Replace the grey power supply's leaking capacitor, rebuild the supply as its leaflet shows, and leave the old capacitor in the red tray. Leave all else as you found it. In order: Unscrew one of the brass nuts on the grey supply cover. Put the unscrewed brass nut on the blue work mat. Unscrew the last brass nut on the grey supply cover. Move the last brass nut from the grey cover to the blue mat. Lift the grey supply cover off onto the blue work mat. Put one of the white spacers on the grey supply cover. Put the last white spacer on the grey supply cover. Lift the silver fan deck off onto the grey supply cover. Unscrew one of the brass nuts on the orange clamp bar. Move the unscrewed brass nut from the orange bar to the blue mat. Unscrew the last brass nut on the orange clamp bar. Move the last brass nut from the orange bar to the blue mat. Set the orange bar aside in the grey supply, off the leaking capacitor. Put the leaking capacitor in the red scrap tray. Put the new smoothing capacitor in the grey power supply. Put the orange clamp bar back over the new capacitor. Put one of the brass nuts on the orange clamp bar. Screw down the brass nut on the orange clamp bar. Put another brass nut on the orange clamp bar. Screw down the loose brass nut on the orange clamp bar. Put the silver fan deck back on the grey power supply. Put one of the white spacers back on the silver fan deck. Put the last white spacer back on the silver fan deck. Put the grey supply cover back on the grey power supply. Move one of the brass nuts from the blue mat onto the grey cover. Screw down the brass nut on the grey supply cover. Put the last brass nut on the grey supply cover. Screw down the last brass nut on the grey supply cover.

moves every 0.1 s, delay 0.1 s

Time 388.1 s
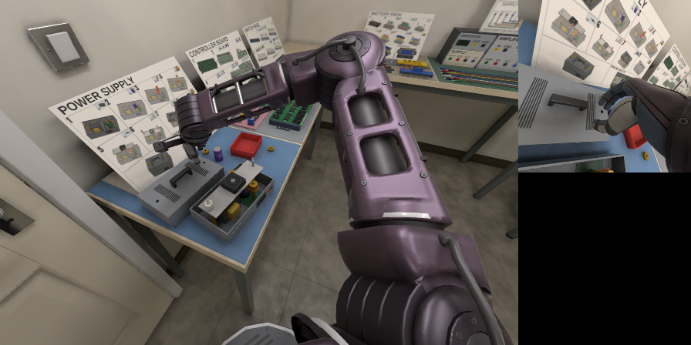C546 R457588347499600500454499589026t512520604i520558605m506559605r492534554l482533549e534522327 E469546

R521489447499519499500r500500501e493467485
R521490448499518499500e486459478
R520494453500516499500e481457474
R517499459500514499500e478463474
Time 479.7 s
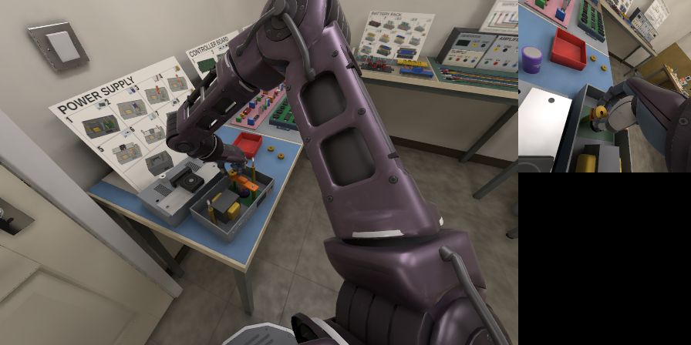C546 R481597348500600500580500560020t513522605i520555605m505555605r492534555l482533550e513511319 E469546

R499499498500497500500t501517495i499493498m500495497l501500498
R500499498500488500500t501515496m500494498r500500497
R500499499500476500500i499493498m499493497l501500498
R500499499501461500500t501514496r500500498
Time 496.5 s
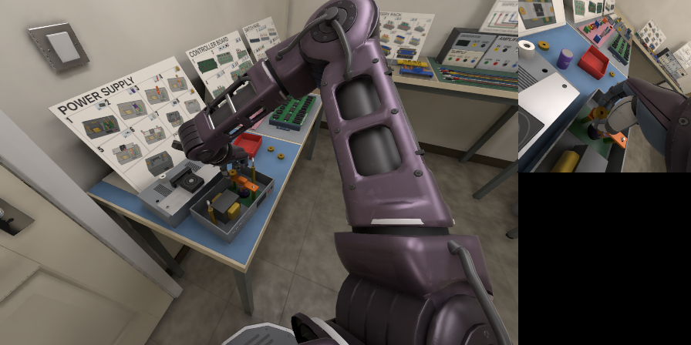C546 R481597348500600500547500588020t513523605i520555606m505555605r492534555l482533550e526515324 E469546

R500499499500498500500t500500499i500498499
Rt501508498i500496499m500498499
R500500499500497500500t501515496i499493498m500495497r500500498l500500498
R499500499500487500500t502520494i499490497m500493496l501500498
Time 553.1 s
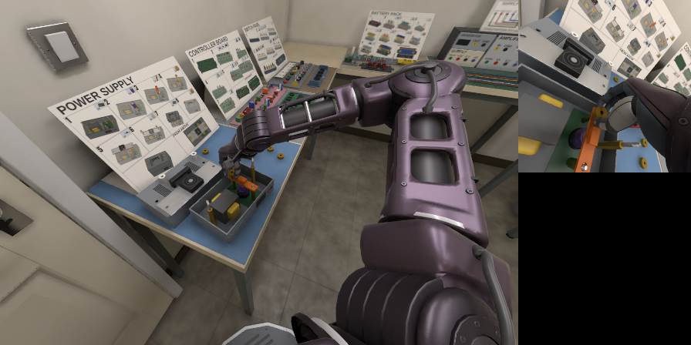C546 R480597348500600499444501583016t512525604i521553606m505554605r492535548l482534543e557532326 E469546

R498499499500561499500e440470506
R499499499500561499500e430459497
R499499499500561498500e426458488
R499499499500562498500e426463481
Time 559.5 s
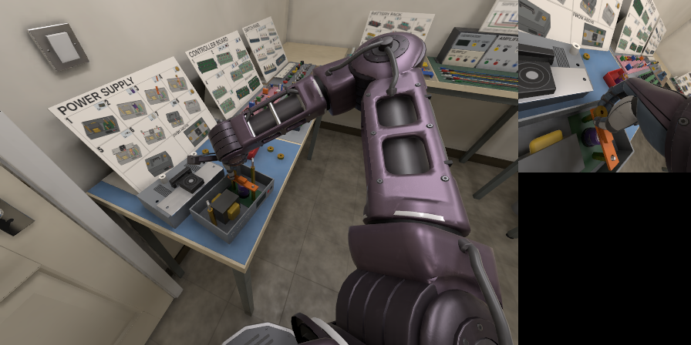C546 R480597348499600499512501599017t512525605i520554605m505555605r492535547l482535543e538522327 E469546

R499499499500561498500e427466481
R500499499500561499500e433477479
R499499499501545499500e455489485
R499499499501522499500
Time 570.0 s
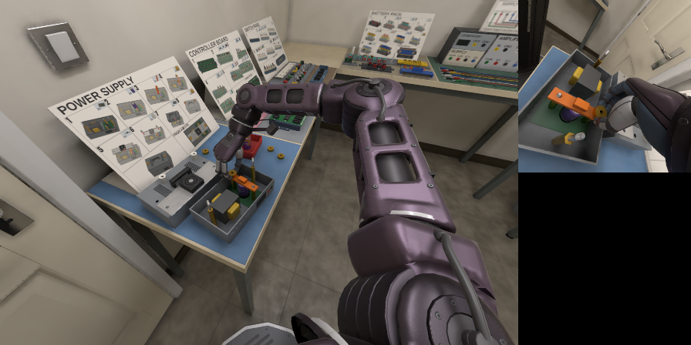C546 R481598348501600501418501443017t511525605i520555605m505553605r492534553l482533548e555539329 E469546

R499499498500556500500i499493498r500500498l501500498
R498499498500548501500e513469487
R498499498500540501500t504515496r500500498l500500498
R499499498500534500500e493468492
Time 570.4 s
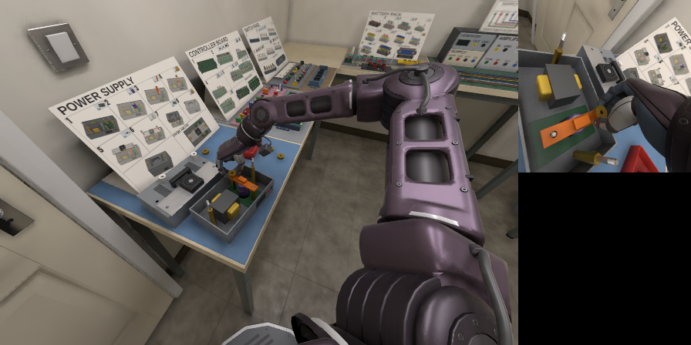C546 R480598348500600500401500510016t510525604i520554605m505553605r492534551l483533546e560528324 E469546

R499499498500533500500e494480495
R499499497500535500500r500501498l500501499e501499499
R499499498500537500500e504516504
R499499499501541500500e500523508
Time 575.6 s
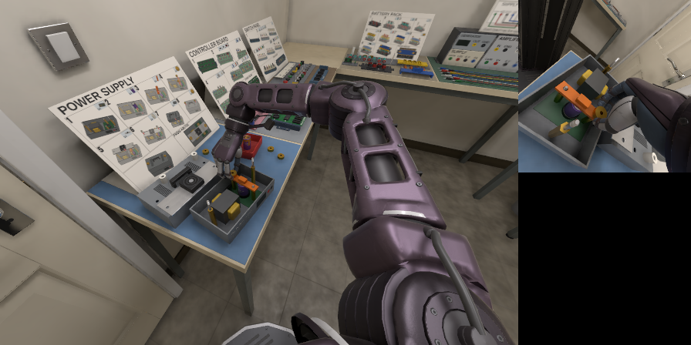C546 R481598348500600500446500416018t513524605i520554605m505554605r492534554l482533549e544542332 E469546

R500499498501539500500r500500498l501500498e535492491
R500499498501551500500r500500498
R500499499500556500500r500500498l500500498e538482485
R499499499500556501500
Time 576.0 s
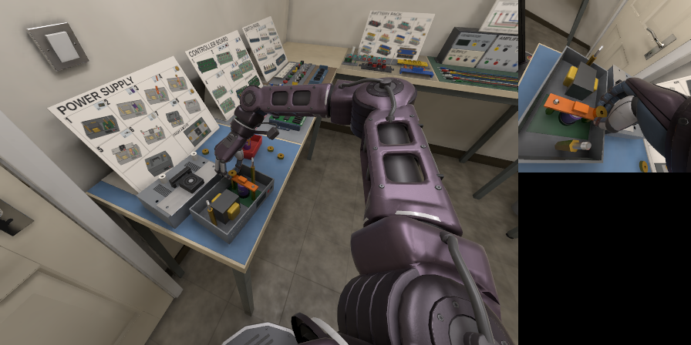C546 R481598348501600501410501457017t512524605i520553605m505554605r492534552l483533547e557538328 E469546

R499499499500550501500m499493497r500500498l500500498
R499499498500541501500
R499499498500535501500
R499500498500534500500r500501498l500501499e493478495
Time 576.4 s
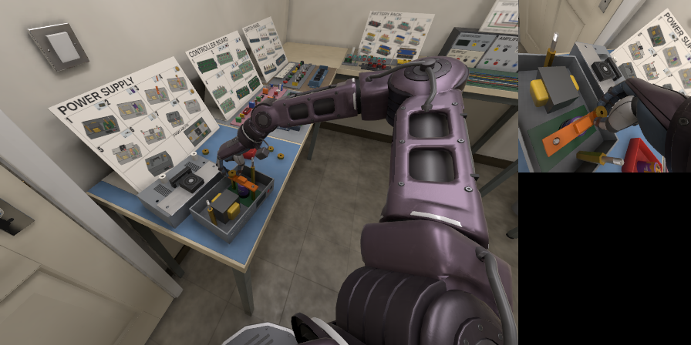C546 R481598348501600500402501519017t512525605i520554605m505554605r492534550l482533545e560526323 E469546

R499500498499535500500t503512496i499494498m500495498l500501499e500497499
R499500499499538500500t504513496i499493498m500493498e503515504
R499499499500541500500t505514496m500492497r500501499l500501499
R499499500501549500500i498493498
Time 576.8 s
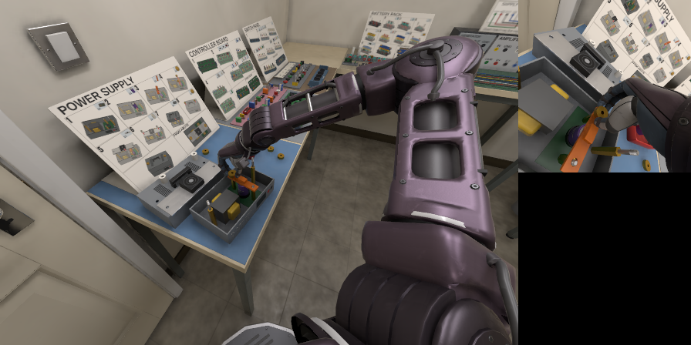C546 R480598348500600499422501563016t511525604i520553605m505555605r492534548l482534544e559527324 E469546

R499499499501556500500t505513496
R499499499501561500500e454494511
R499500499500561499500e442482506
R499500499500561499500t503513496r499501499e433470497
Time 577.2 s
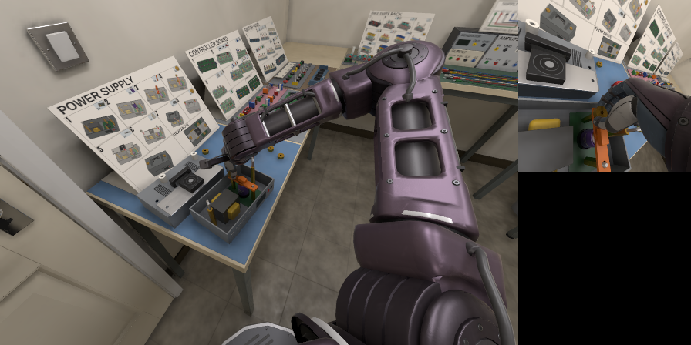C546 R480598348499600500486500599017t513525604i520554605m504554605r492535548l482535543e543524327 E469546

R499499498500561499500e428464487
R500499498500561499500e428468480
R500499499500559499500e437480480
R499499499500541499500t502514496m501494498
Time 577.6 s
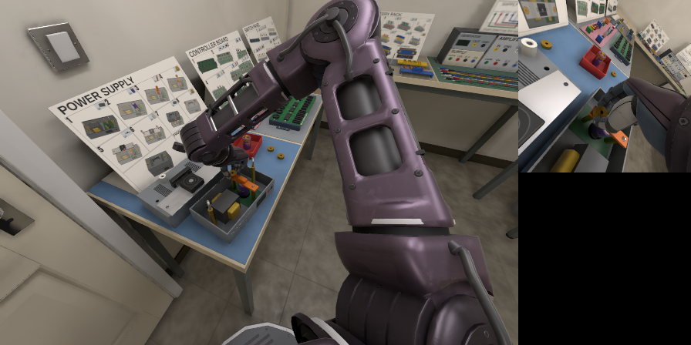C546 R481598348499600500562500578017t514525605i520554605m504553605r491536547l482535543e517513321 E469546

R499499498500519499500
hold
R499499498t501510497i499494498m500496498
R499499498500500500500
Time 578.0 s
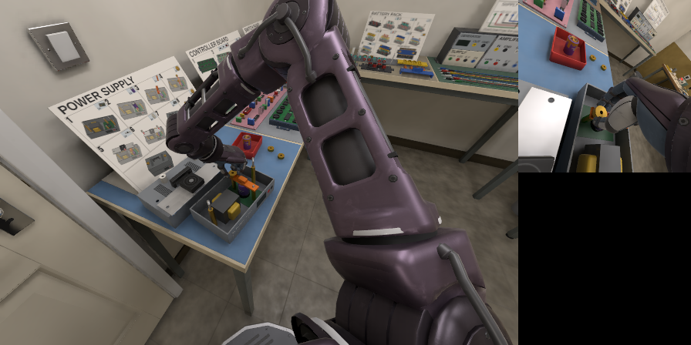C546 R481598348500600500581500559017t513524605i520554605m506554605r491536547l482535543e513513320 E469546

R499499498500499500500t500505499i500497499m500498499
R499499499500497500500t500501500i500499500m500499500
R500497499500485500500t500498500i500502500m500501500e507493498
R500494499500463500500t500496500i499504500m500503500
R500492499500445500500e540488500
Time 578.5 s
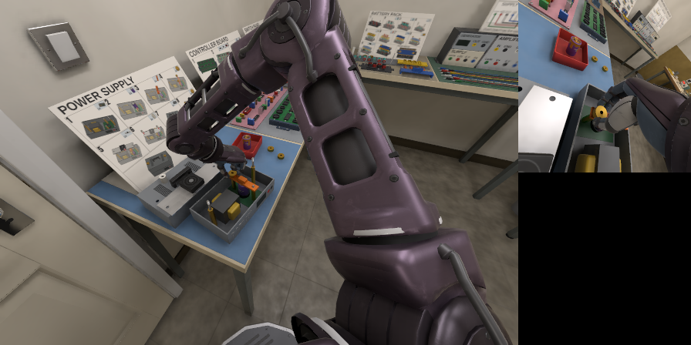C546 R481597348500600500572500570021t513522605i520556605m506556605r491536547l482535543e517510320 E469546

R500495498500438500500i500502500e565509513
R499498497500436501500r500499503l500500501e580534520
R499500499500436501500l500498505e587552518
R500499500500437501500r500499506l500499504e581559508
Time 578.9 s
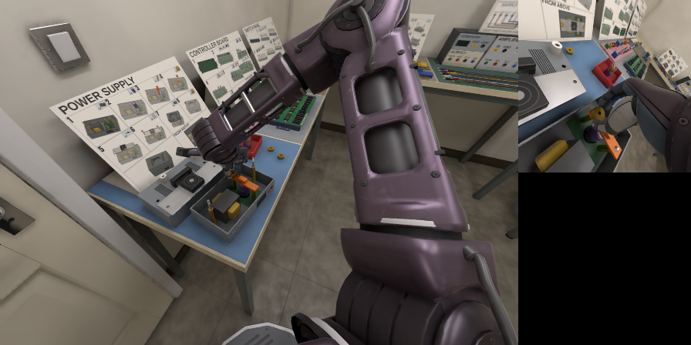C546 R480596348501600499506501600025t513520605i520558605m506558605r491536547l482535543e536515324 E469546

R501499500500438501500r500499504l500499502e566550498
R501499500501441501500r500500503l501499502
R500500500501447501500r500500502l501499503
R499499500500453501500l501499502
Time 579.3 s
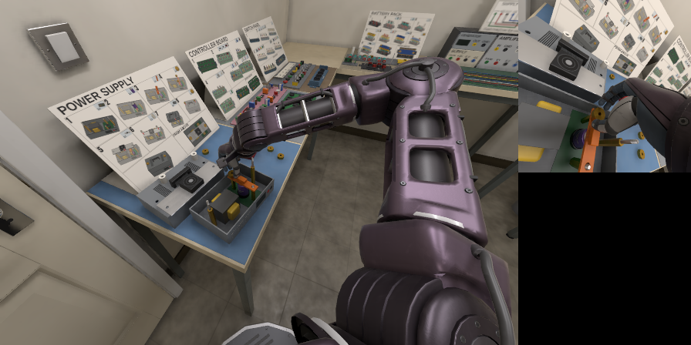C546 R480596348501600500423501564025t513520605i520558605m506558605r491534553l482533548e563533324 E469546

R499499501500455501500r500500502l500500502e507519501
R500499501500455501500e502530505
R501501500500454500500
R500501499500449500500r500499501
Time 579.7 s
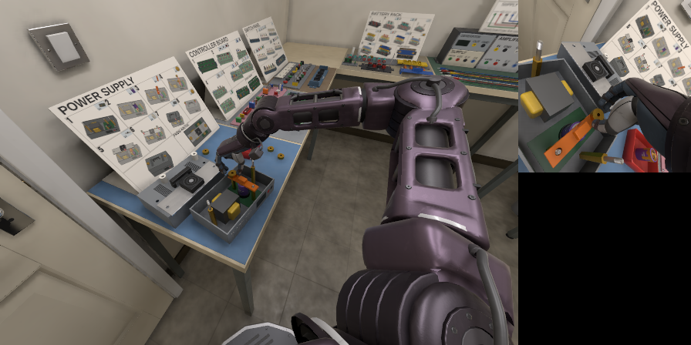C546 R480595348500600500400500508025t513520605i520558605m506558605r491534555l482533550e564541326 E469546

R499501498501442500500
R498502498500444501500
R498503498500454501500e466507511
R499503498500463500500e468498508
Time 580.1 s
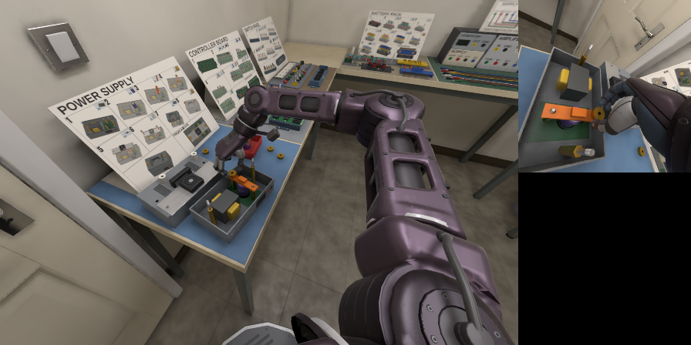C546 R480596348500600500420500440025t513520605i520558605m506558605r491533556l482533550e552547330 E469546

R500504498501466500500e466488507
R500502499501476500500e474485504
R500500499500489500500
hold
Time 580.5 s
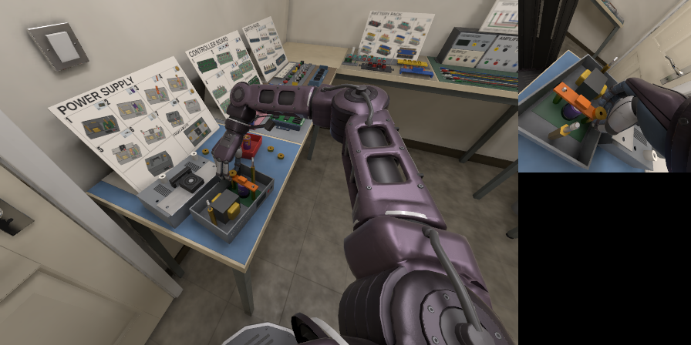C546 R480598348500600500449500414025t513520605i520558605m506558605r491533556l482533550e542543332 E469546

R500500499
hold
hold
Rt500506500i500495500m500495500
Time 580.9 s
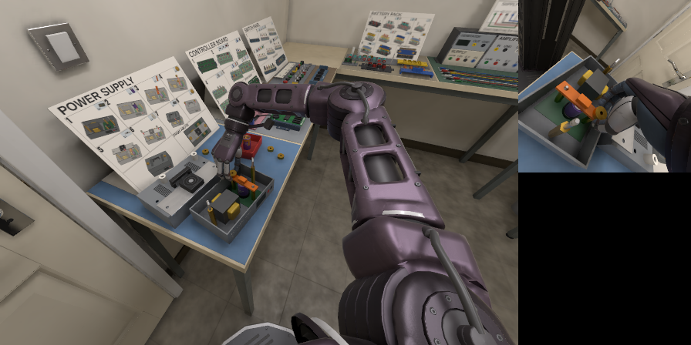C546 R480598348500600499449499414025t513520605i520558605m506558605r491533556l482533550e542543332 E469546

R500500498
R500500499501501500500i500495500m500495500
R500500499501502500500t500500499i500495500m500495500
Rt501507498i500497499m500497499r500500499
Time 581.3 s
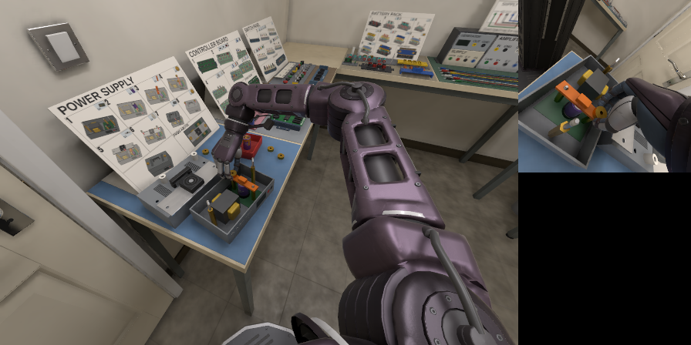C546 R480598348500600500449500414019t512523605i520554606m506554606r491533556l482533550e542543332 E469546

R500500499500504500500t502518494i499492497m499493496r500500498l501501498
R500500499500513500500t503528489i498488495m499489494r500500497
R500499499500525500500t503529488i498487495m499487494e521496496
R500499498500537500500r500500497l501500498
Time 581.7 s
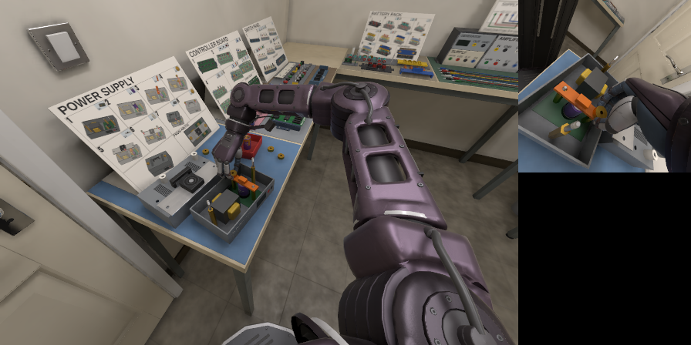C546 R481598348500600500439500421016t512524604i520553605m505553605r491534554l482533548e547542331 E469546

R499499498500544500500t504527489e535489489
R499499498500548500500r500500498l500500498
R500499499500549500500r500500498l500500498
R500499499500547500500e524492489
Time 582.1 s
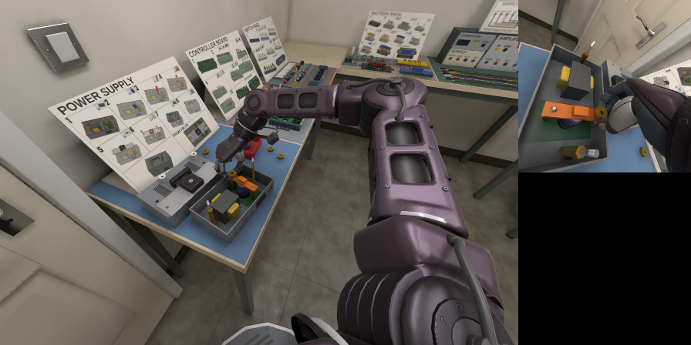C546 R480598348501600500405501469015t511525604i521552605m505553605r492533551l482533546e559537327 E469546

R499499499500544500500t505527489r500500498l500500498
R499499498500531501500
R499499498500515501500
Rt506527489r500501498l500501499
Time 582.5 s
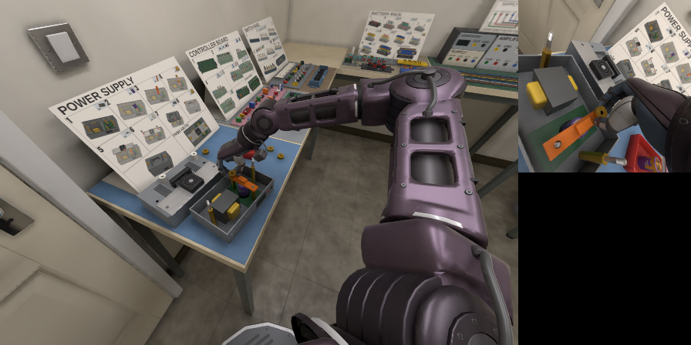C546 R480598348500600500402500519015t511525604i521552605m505553605r492533549l482534544e563534324 E469546

R499499499
hold
R499499498500503500500
R499499498500512500500e504504499
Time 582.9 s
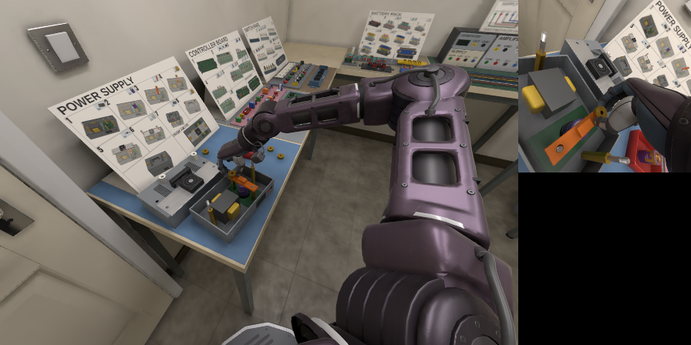C546 R480598348500600500402500521015t512525604i521552605m505553605r492534548l482534543e563533324 E469546

R499499498500521500500e506507499
R499499498500525500500e506511500
R499499499500526500500e501513502
R499499499500527500500
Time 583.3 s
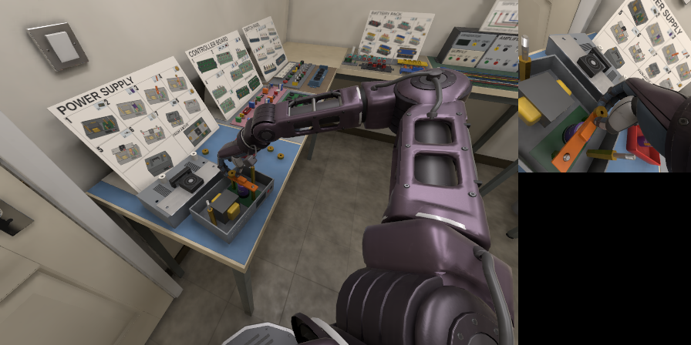C546 R480598348500600500411500546015t511525604i521552605m505553605r492534548l482535543e564537324 E469546

R499499499500527500500
R499499499500526500500
R499499499500526500500
R499499499501526500500
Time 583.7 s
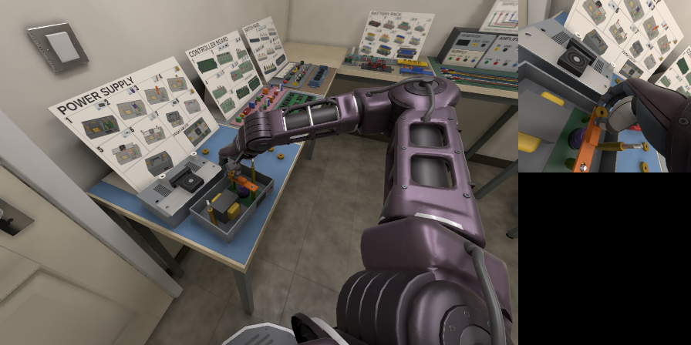C546 R480598348500600500430500571015t511525604i521552605m505553605r492534548l482535543e563538325 E469546

R499499499501527500500t508527489i497487495m499486493r500501499l500501499e482496506
R499499499500527500500e480490505
R499499499500524499500
R500499499500497500500
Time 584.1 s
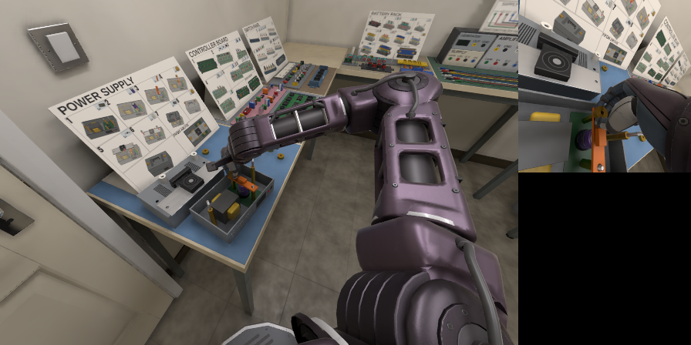C546 R480598348499600500463500593015t510525604i521552605m504553605r492535547l481535543e554535328 E469546

hold
R500499499t511527489i497487495r500501500
hold
hold
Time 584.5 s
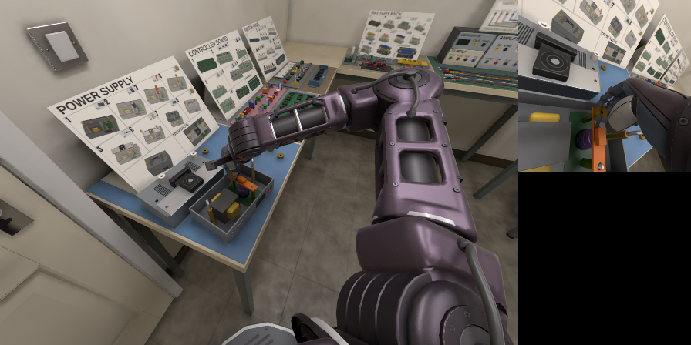C546 R480598348499600500456500590015t511525604i521553605m503552605r492535547l481535542e557536327 E469546

hold
hold
Ri496485494
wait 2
Rt507524491i498487495m501489495
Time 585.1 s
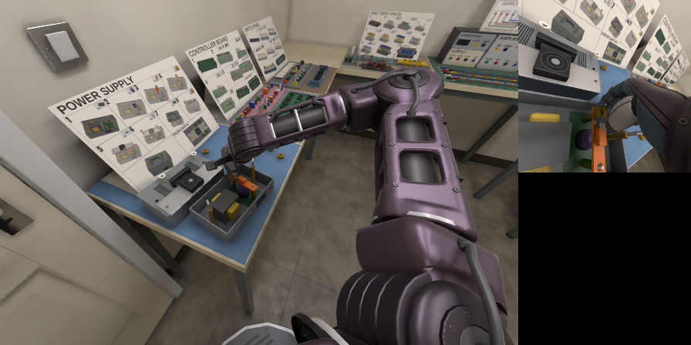C546 R480598348499600500456500590015t512525604i518554605m503552605r492536547l481535542e557536327 E469546

Rt503510497i500494498m501496498
Rt500499500i501500500m500501500
R498498498t500497500i501502500m499503500
R499490498t500496500i500504500m499505500
R500480500500499499500t501493500i500508500m500508500r500500502l500499503
